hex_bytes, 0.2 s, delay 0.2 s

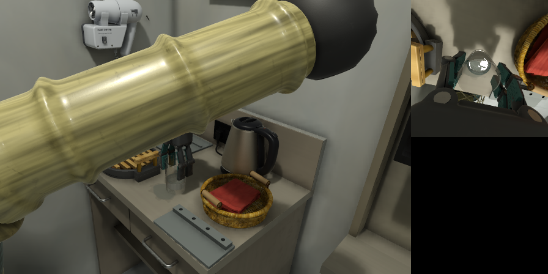R -62 450 756, 0 100 -1, 70 -1 -72, 65. Base. Camera 528, 2 42 91, 100 -5 0

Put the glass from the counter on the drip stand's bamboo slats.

8017FC6B080080080077E800800800
